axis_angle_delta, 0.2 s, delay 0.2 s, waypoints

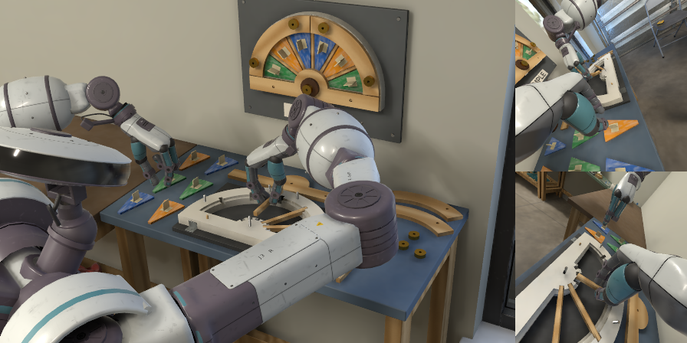R 735 227 907, 1 -2 -100, -40 91 -3, 5, tips 21 44 153, 33 70 154, 9 69 155. L 558 434 936, 6 -8 -100, -57 82 -10, 4, tips 21 -41 153, 24 -76 155, 9 -54 93. Camera -110 -924 1755, 51 72 -48, 80 -60 -5

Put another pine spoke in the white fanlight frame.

right position: 0.0 0.0 -0.6; rotation: 0.88 -0.48 0.02 0.3; gripper: 0.0; thumb: 0.1 1.0 -0.4; index: -0.1 -0.3 -0.1; middle: -0.1 -0.3 -0.2
left position: 0.0 0.0 0.1; thumb: 0.0 0.0 0.0; index: 0.0 0.0 0.0; middle: 0.0 0.0 0.0
